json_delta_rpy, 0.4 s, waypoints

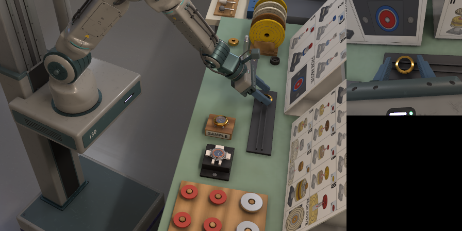R 601 284 918, 67 32 -67, 43 -90 0, 54. Camera 904 -754 1823, -39 62 -69, 86 51 -2

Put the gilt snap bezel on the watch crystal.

{"arm": {"position": {"x": 0.0, "y": 0.1, "z": -3.0}}}
